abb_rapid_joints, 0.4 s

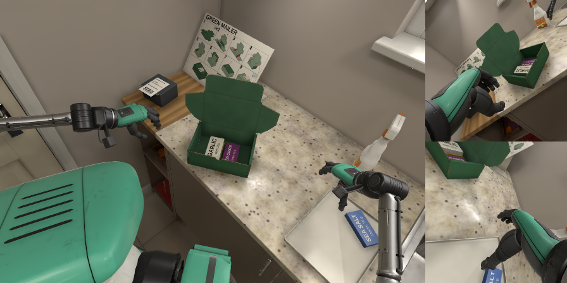R joints 121 102 -101 95 101 -67 -30, 435 -542 1010, 3 -5 -100, 94 34 2, 96, tips 15 -17 121, 21 110 121, 4 111 123, -12 112 119, -28 106 101. L joints 138 59 -121 126 75 -28 39, 491 61 1079, 29 -25 -92, -67 64 -38, 37, tips 15 -21 124, 21 -73 126, 3 -72 126, -13 -73 121, -27 -76 110. Torso joints 236. Base. Camera -49 -207 1708, 65 7 -76, 17 -98 5
T_ROB_R: MoveAbsJ [121.3,102.1,-101.1,94.8,101.2,-67.4,-29.9], vmax, fine, tool0;
T_ROB_R: g_MoveTo 96.0;
T_ROB_R: Set_thumb [15.1,-17.1,120.6];
T_ROB_R: Set_index [20.8,110.3,121.1];
T_ROB_R: Set_middle [4.3,111.0,122.5];
T_ROB_R: Set_ring [-12.3,111.6,119.1];
T_ROB_R: Set_little [-27.9,106.5,100.8];
T_ROB_L: MoveAbsJ [138.3,58.6,-121.4,126.2,74.6,-28.4,39.2], vmax, fine, tool0;
T_ROB_L: g_MoveTo 36.8;
T_ROB_L: Set_thumb [15.3,-20.8,124.2];
T_ROB_L: Set_index [21.1,-73.0,125.7];
T_ROB_L: Set_middle [3.5,-72.3,125.7];
T_ROB_L: Set_ring [-12.6,-73.1,121.1];
T_ROB_L: Set_little [-27.5,-75.9,109.6];
Set_torso [236.4];
Set_base [0.0,0.0,0.0];

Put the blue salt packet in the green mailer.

T_ROB_R: MoveAbsJ [121.4,105.7,-101.8,83.8,107.7,-72.0,-48.7], vmax, fine, tool0;
T_ROB_R: Set_thumb [15.3,-17.4,120.5];
T_ROB_R: Set_index [20.8,109.4,121.2];
T_ROB_R: Set_middle [4.3,110.6,123.0];
T_ROB_R: Set_ring [-12.2,111.1,119.7];
T_ROB_R: Set_little [-28.5,109.0,98.8];
T_ROB_L: MoveAbsJ [138.3,58.6,-121.4,126.2,74.5,-28.4,39.3], vmax, fine, tool0;
T_ROB_L: Set_thumb [15.0,-20.1,124.7];
T_ROB_L: Set_index [21.1,-73.0,125.8];
T_ROB_L: Set_middle [3.5,-72.5,125.7];
T_ROB_L: Set_ring [-12.6,-73.2,121.1];
T_ROB_L: Set_little [-27.6,-76.0,109.6];
Set_base [-0.1,0.0,0.0];
